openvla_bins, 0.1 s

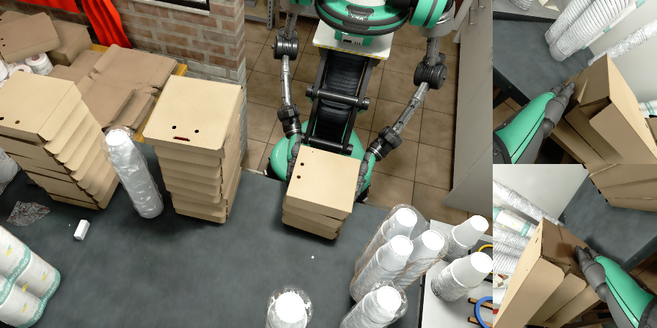R 227 18 1298, 75 61 -24, -64 77 -3, 30, tips 55 103 74, 27 145 95, 4 153 102, -18 145 98, -40 123 85. L 305 41 1285, -98 15 10, -13 -98 16, 29, tips 56 -104 74, 27 -143 98, 4 -153 102, -17 -145 97, -40 -122 86. Base. Camera 1192, -2 -55 -83

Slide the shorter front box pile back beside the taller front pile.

128 128 128 128 128 128 39 128 128 128 128 128 128 128 128 128 128 128 128 128 128 128 128 128 128 128 128 128 67 128 128 128 128 128 128 128 128 128 128 128 128 128 127 127 128 128 128
